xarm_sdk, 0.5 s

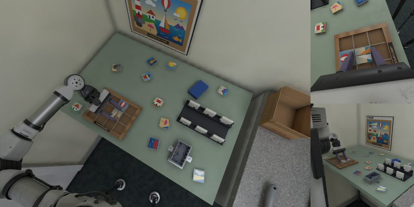R 572 164 881, -14 -64 -75, -98 21 0, 52. Base. Camera 428 -94 1561, 34 12 -93, 31 -95 -1
arm.set_servo_cartesian([572.2, 164.1, 880.9, 179.8, -41.3, -101.8])
arm.set_gripper_position(399)
base.move(0.0, 0.0, 0.0)

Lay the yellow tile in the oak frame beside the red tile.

arm.set_servo_cartesian([609.1, 144.4, 914.2, 179.9, -39.5, -91.8])
arm.set_gripper_position(461)
base.move(-0.1, 0.3, 0.0)
